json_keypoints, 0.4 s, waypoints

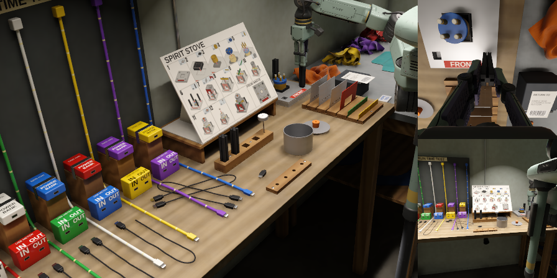R 756 -83 998, 0 0 -100, 18 -98 0, 19. Base. Camera -484 1326 1703, 70 -52 -49, -63 -78 -8
{"arm": {"points": [755.6, -83.2, 1118.5, 752.5, -63.8, 998.5, 759.6, -102.3, 998.5]}, "base": [0.0, 0.0, 0.000]}

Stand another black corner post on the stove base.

{"arm": {"points": [755.5, -83.6, 1109.1, 753.4, -68.7, 989.1, 758.8, -97.9, 989.1]}, "base": [0.1, 0.0, 0.000]}
